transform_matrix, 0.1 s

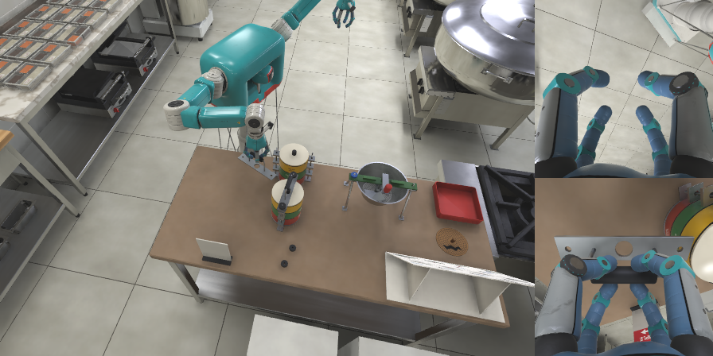R 410 -426 257, 0 0 -100, 67 -74 0, 24, tips 0 -19 123, 19 0 122, 0 19 122, -19 0 123. L 327 367 448, 0 0 -100, 1 -100 0, 42, tips 0 28 123, 28 0 123, 0 -28 123, -28 0 123. Base. Camera 916 -1037 1201, -35 47 -81, 80 60 0
right matrix: 0.740 0.672 0.000 0.410 0.672 -0.740 -0.005 -0.426 -0.003 0.003 -1.000 0.257; gripper: 0.024; thumb: 0.000 -0.019 0.123; index: 0.019 0.000 0.122; middle: 0.000 0.019 0.122; ring: -0.019 0.000 0.123
left matrix: 1.000 0.007 0.000 0.327 0.007 -1.000 0.000 0.367 0.000 0.000 -1.000 0.448; gripper: 0.042; thumb: 0.000 0.028 0.123; index: 0.028 0.000 0.123; middle: 0.000 -0.028 0.123; ring: -0.028 0.000 0.123
base: 0.000 0.000 0.000

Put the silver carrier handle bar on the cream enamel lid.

right matrix: 0.636 0.772 0.000 0.432 0.772 -0.636 0.003 -0.384 0.003 -0.002 -1.000 0.276; gripper: 0.009; thumb: 0.000 -0.010 0.119; index: 0.008 0.000 0.118; middle: 0.001 0.007 0.117; ring: -0.006 0.000 0.117
left matrix: 1.000 0.007 -0.001 0.326 0.007 -1.000 -0.001 0.367 -0.001 0.001 -1.000 0.448; thumb: 0.000 0.027 0.123; index: 0.027 0.000 0.123; middle: 0.000 -0.027 0.123; ring: -0.027 0.000 0.123
